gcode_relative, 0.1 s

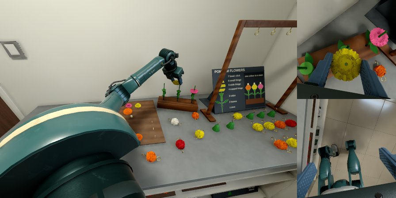R 388 -151 374, 0 0 -100, 0 -100 0, 110. L 604 503 213, 58 7 -81, 14 -99 1, 48. Base. Head 55 32. Camera 81 73 496, 49 69 -54, 82 -58 0

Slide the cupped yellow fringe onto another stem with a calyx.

T2 G91 G1 X11.4 Y1.5 Z-1.1 A0.0 B0.0 C0.0 S44.8
